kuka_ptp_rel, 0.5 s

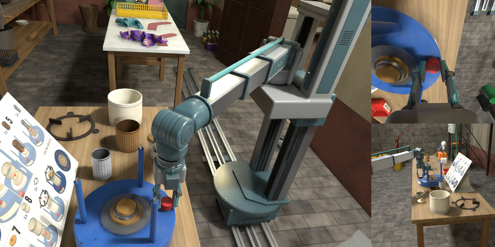R joints -47 92 185 207 0 -92 -44, 631 621 85, 0 0 -100, -100 -1 0, 32. Torso joints 593. Camera 723 1082 637, -21 -81 -55, -98 18 10

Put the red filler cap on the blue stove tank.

PTP_REL {A1 -0.01, A2 -0.01, A3 1.0, A4 0.0, A5 -0.22, A6 -0.36, A7 59.28}
GRIP(21.6)
